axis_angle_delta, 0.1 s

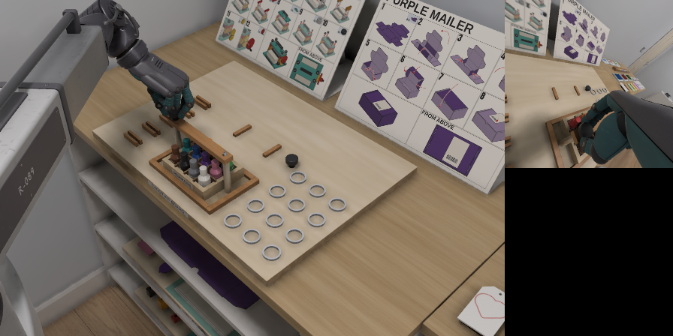R 483 528 146, 1 2 -100, 78 -63 0, 18, tips 10 31 121, 25 63 122, 7 65 123, -8 29 64, -17 31 56. Base. Camera 232 -449 868, 30 68 -67, 91 -42 -3

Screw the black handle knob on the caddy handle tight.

position: 0.0 -0.1 -0.1; rotation: 0.00 0.02 -1.00 6.2; gripper: 0.3; thumb: 1.4 3.0 -1.4; index: -0.3 -1.5 -0.5; middle: -0.2 -1.6 -0.7; ring: 0.0 0.0 -0.1; little: 0.1 0.0 0.1
base: 0.0 0.0 0.0
